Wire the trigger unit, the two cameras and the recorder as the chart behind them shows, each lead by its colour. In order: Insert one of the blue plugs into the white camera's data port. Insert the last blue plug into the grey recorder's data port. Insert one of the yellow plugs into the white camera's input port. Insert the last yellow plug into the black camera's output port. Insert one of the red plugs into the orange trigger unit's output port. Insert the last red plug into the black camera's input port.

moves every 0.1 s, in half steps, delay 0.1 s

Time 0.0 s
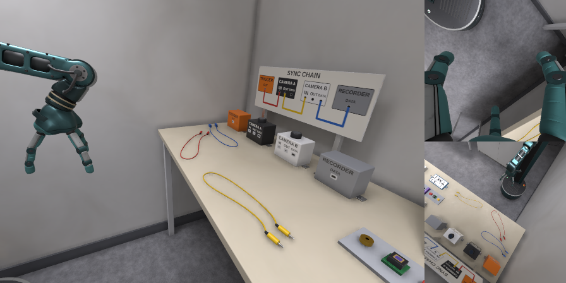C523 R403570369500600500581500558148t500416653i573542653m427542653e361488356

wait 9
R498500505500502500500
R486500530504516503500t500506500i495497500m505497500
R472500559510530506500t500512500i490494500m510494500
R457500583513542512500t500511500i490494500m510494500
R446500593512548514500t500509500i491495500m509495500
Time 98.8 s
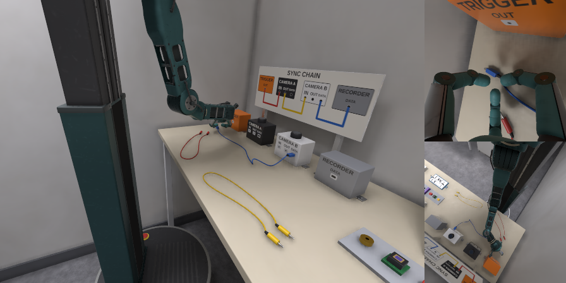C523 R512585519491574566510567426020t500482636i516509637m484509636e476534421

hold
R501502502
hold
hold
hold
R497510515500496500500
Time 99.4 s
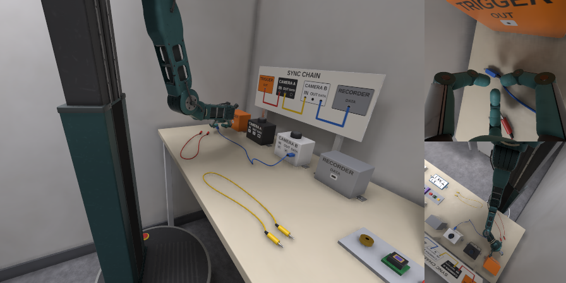C523 R512586519491574566510567426020t500482636i516509637m484509636e476534422

R495522530500494500500
R495526530500494500500
R497526520
R498518510
R499512503
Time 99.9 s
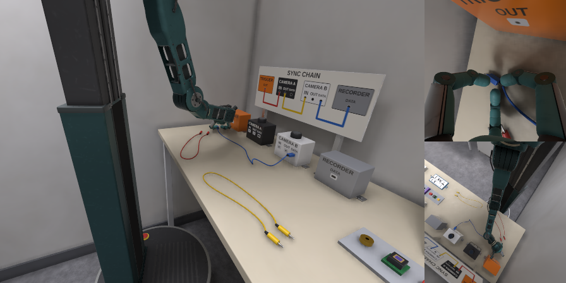C523 R511590524489574566512567427020t500482636i516509637m484509636e480532427

hold
hold
hold
R500502500t500505500i496497500m504498500
R500502500
R500502500t500505500i496497500
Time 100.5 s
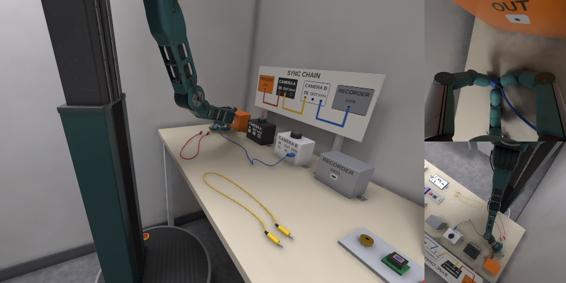C523 R511592524489574566512567427019t500483636i516509637m484509636e481532428

Rt500504500i496497500m504498500
Rt500499500i496497500m499500500
Ri496497500
Rt500499500i499500499m501499499
Rt500503499i498499498m504498498
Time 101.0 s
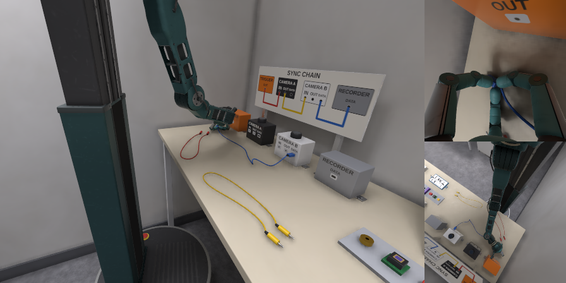C523 R511592524489574566512567427010t500486636i509505637m487508636e481532428

Rt500505498i498498497m505497497
hold
R500500500t500503499
R497494499i496498497
R494484496m505497498
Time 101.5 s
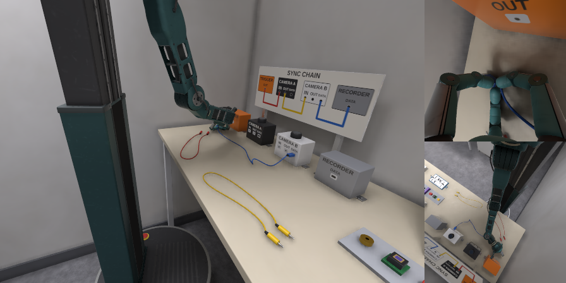C523 R511592524489574566512567427008t500488635i509505637m488507636e481532428

R486470494i496497496m505497497
R482462491t500502499m505497497
R487472493i495497496
hold
hold
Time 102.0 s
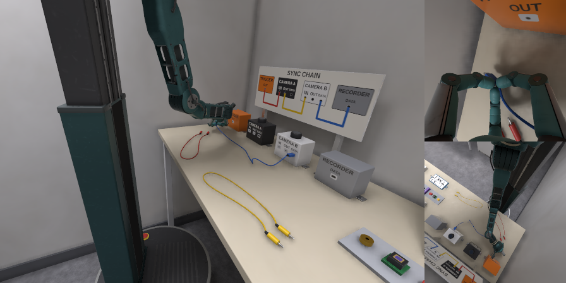C523 R508586523489574566512567427006t500490635i509505636m488507636e476534424

hold
R498476479514510509500
R494450454527522518500
R495436437533530526500m506497496
R501432436534532532500t500502499i494496496m507496496
